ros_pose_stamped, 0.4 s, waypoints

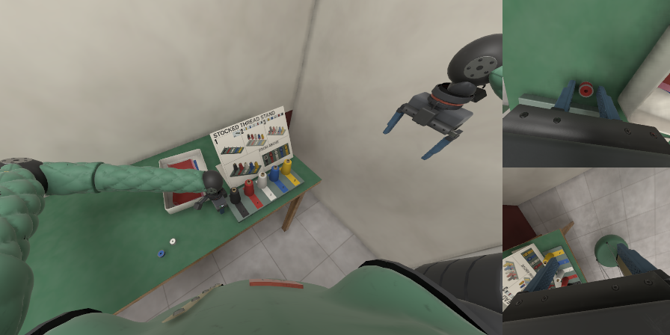R 443 -515 412, 0 0 -100, -95 -30 0, 110. L 518 82 14, 0 0 -100, 90 43 0, 40. Base. Head -8 50. Camera 136 -15 746, 63 -9 -77, -14 -99 0
right_pose: {position: {x: 0.4426, y: -0.5153, z: 0.4123}, orientation: {x: -0.806, y: 0.592, z: 0.000, w: 0.002}}
right_gripper: {position: 0.1100}
left_pose: {position: {x: 0.5176, y: 0.0820, z: 0.0141}, orientation: {x: -0.535, y: -0.845, z: 0.002, w: 0.001}}
left_gripper: {position: 0.0403}
base: {forward: 0.0000, left: 0.0000, turn_left: 0.000}
head: {pan: -0.141, tilt: 0.872}

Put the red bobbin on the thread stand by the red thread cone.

left_pose: {position: {x: 0.5174, y: 0.0813, z: 0.0140}, orientation: {x: -0.535, y: -0.845, z: 0.002, w: 0.000}}
left_gripper: {position: 0.0373}
